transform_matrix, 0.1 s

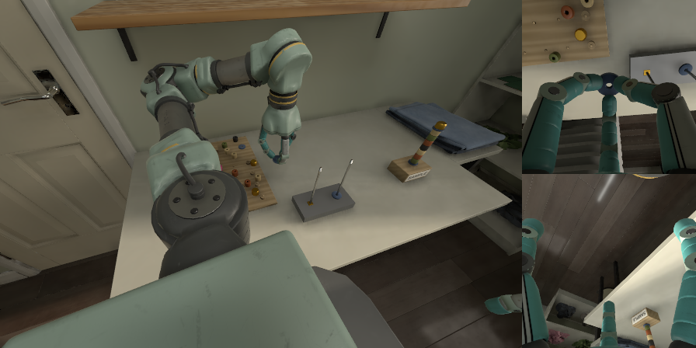R 451 -34 227, 0 0 -100, 0 100 0, 142, tips 0 -82 147, 71 41 147, -71 41 147. L 258 443 195, 0 0 -100, 94 33 0, 17, tips 0 15 146, 15 -8 146, -15 -8 146. Base. Head 67 46. Camera 55 77 550, 27 64 -72, 92 -38 0
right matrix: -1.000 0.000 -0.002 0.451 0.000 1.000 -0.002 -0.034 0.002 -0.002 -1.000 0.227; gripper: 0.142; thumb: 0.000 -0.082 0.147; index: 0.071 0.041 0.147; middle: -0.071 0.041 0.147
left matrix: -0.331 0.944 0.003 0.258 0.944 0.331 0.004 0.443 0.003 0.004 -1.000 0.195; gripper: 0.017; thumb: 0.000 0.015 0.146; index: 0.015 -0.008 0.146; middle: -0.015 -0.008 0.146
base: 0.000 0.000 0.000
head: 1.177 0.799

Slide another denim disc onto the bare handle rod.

right matrix: -1.000 0.000 -0.001 0.451 0.000 1.000 -0.001 -0.034 0.001 -0.001 -1.000 0.227
left matrix: -0.331 0.944 0.004 0.311 0.944 0.331 -0.001 0.394 -0.002 0.003 -1.000 0.230; gripper: 0.002; thumb: 0.000 0.006 0.141; index: 0.001 -0.001 0.138; middle: -0.002 -0.001 0.139
head: 1.175 0.799
